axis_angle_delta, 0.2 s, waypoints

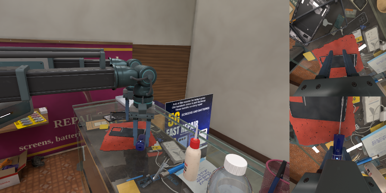R 615 279 39, 1 -7 -100, 99 13 0, 30. L 524 455 40, 2 -11 -99, 99 14 0, 31. Camera 735 -211 378, -21 93 -31, 97 23 3

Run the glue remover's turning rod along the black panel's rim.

right position: -0.1 0.0 0.0; rotation: -0.94 -0.25 -0.24 0.3; gripper: 2.3
left position: -0.1 0.0 0.0; rotation: 0.17 0.23 0.96 1.0
